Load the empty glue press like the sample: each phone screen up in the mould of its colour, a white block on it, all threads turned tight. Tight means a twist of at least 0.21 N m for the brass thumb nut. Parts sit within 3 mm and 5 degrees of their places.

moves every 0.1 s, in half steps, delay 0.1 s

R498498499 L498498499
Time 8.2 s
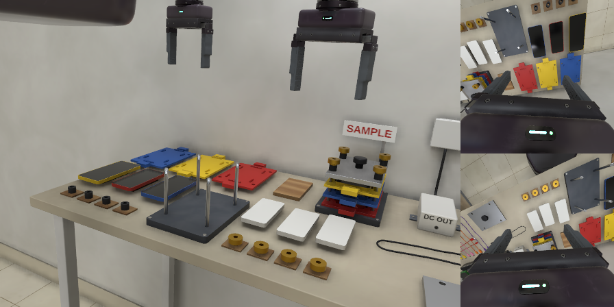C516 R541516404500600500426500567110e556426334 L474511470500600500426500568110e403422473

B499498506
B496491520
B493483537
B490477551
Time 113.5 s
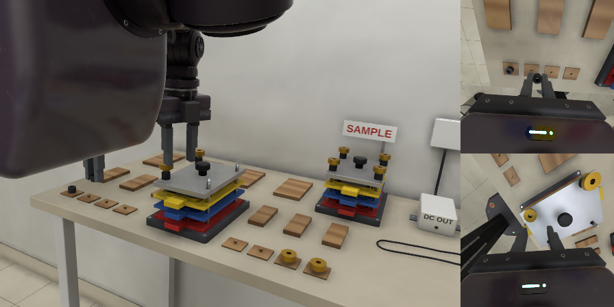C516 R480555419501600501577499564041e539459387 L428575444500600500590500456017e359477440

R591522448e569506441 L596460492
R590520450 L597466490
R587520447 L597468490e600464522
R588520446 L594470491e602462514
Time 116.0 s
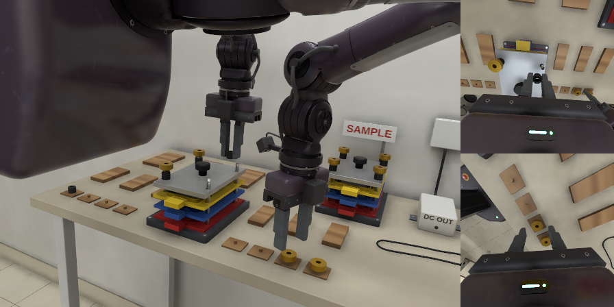C516 R531579391500600500575500566046e573476342 L503556439500600500590500456017e433460440

hold
hold
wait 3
R497510500 L506502502
R496520499 L515504506
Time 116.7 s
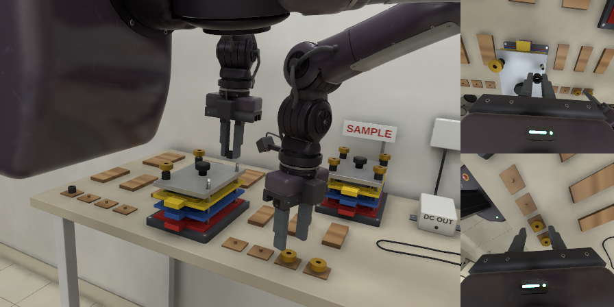C516 R531579391500600500575500566046e573476342 L503556439500600500590500456017e432460440

R497524498 L517506508
R498524499 L512506507
R497522500 L505508504
R496518499 L499512502
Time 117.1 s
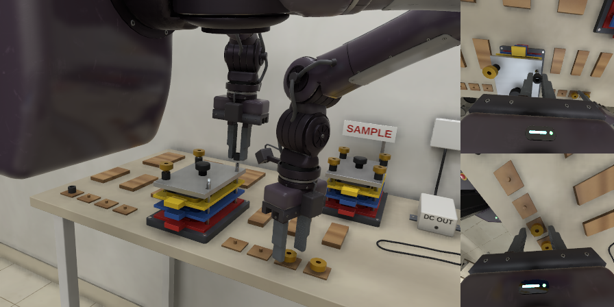C516 R531585391500600500575500566046e573478343 L507558441500600500590500456017e436461439

L496516499
R498500499 L497520498
L497522498
L498520499
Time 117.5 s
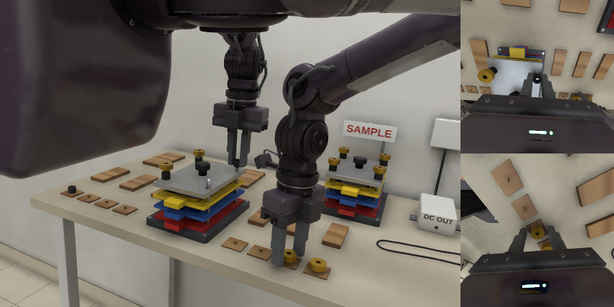C516 R531587391500600500575500566046e573479344 L507562441500600500590500456017e437464439

L498512499
hold
hold
R497498498500500500460 L496498499
R498498499500500500460
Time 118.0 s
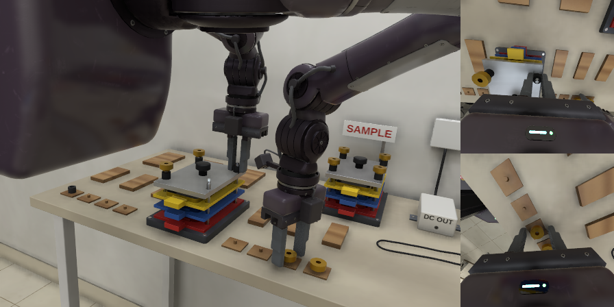C516 R531587391500600500575500566046e573479344 L507564441500600500590500456017e438466439

R498500499500500500460
hold
R497498500500500500460
R497498500500500500470
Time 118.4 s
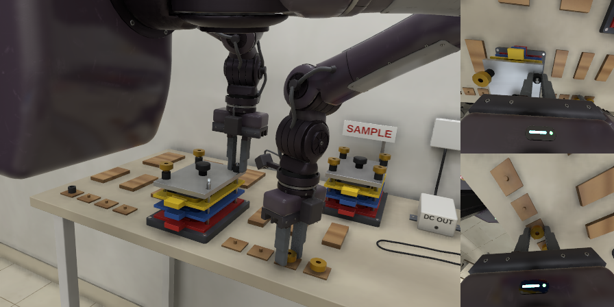C516 R531587391500600500575500566026e573479344 L507564441500600500590500456017e437465439

hold
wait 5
L498498499500502500513
hold
L496498499500502500500
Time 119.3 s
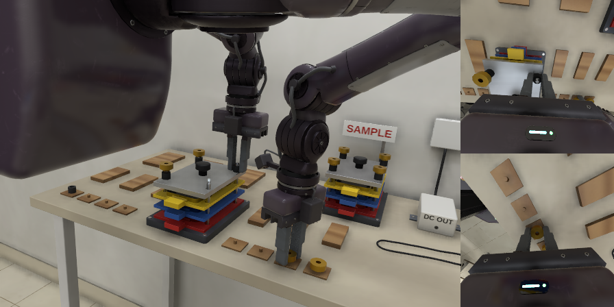C516 R531587391500600500575500566025e573479344 L507564441500600500589500455017e438465439

hold
L497500500501502498500
L498496499
L494478498
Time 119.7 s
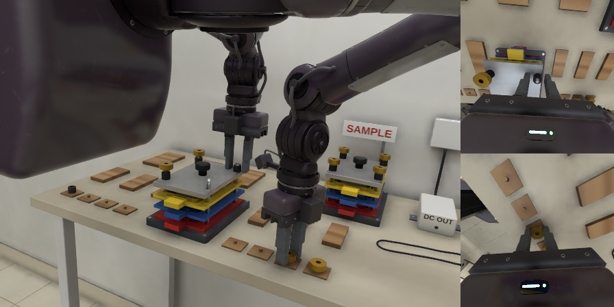C516 R531587391500600500575500566025e573479344 L507564441500600500589500454030e437465439

R497494498 L486458499500500500506
R497478498 L459454502
R496460502 L431460506
R488444519 L407478508
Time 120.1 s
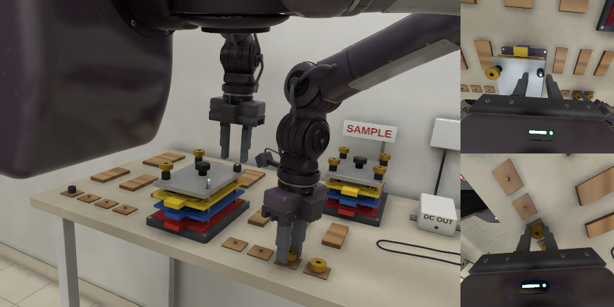C516 R531585391500600500575500566025e573479343 L503557441500600500589500454036e432461441

R480436537 L394498508e412486524
R470440560 L390514510
R463448577 L392518512499498502500
R458454586e465474581 L393520510
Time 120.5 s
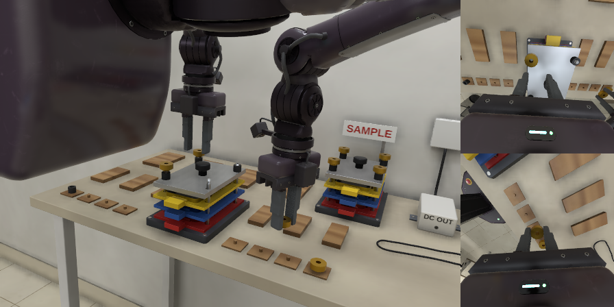C516 R527573399500600500575500566025e571473349 L481556443501600501589500454036e412457446

R459460589e457474581 L394522508
R457462588e449472579 L392520507
R457462588e443466573 L392520507
R462464581e442468564 L391520509500498500500
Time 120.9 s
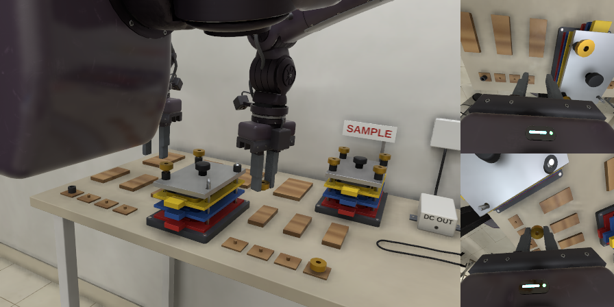C516 R518564419500600499575501566025e562467367 L457561446500600500589500455036e390459447

R467470570 L394520508e400528478
R475478554 L394520508e398542469
R485486534 L394520508
R494492515 L398524506e404546451
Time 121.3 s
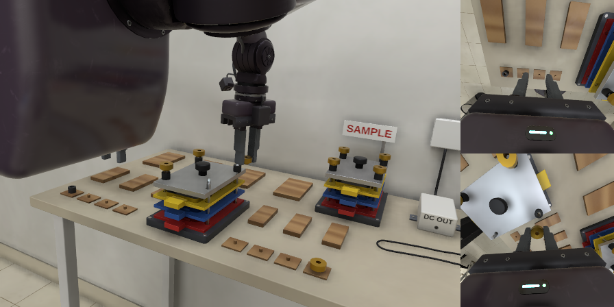C516 R510557435500600499575500566025e551462378 L433566448501600500589499455036e366466442

L405526504e413552445
L425534504e442544457
L450540503e469534474
L476538502e492520494
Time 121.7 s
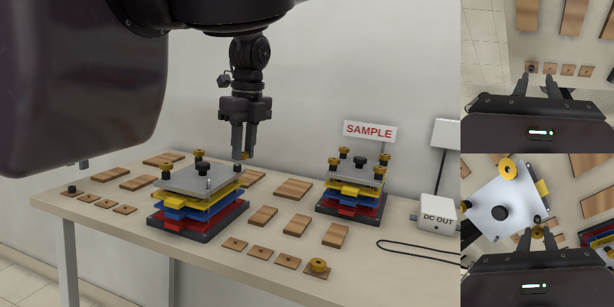C516 R509556437500600500575500566025e549462380 L412572450501600500589499455036e347476430

L494530501e505512506
L501514498
L502502497
hold
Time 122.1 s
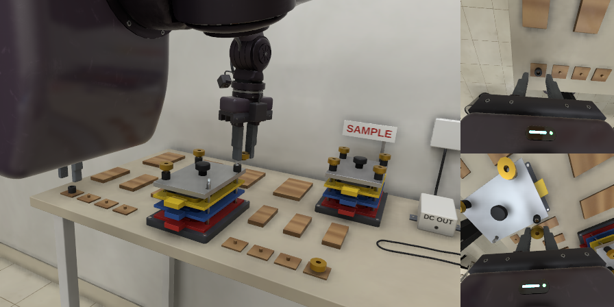C516 R510557437500600500575500566025e549462380 L409579450500600500589500455036e345480429

hold
hold
hold
R502498497 L502498497
R504498495 L505498496
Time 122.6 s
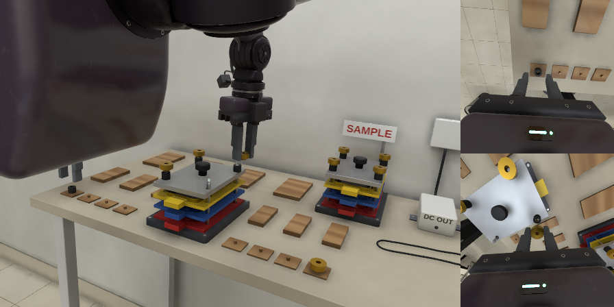C516 R509556437500600500575500566025e549462380 L409579450500600500589500455036e345480429

hold
hold
hold
hold
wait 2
